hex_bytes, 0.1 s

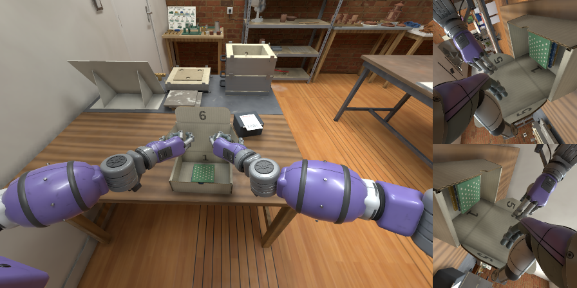R 41 393 419, 17 26 95, -98 0 18, 54, tips 16 6 124, 24 74 125, 7 75 125, -10 40 66. L -141 393 425, -9 26 96, -100 0 -9, 65, tips 16 -8 124, 24 -88 126, 6 -88 125, -10 -40 66. Base. Head 14 45. Camera 1308, 0 71 71, 100 0 0

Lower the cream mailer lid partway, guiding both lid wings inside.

8018077F47B78037EC8147F47FA7FF8007F28008007EB8008008008007FD7FD7F68407FF8105937FD80C801800800800800800800800800800800800800800800
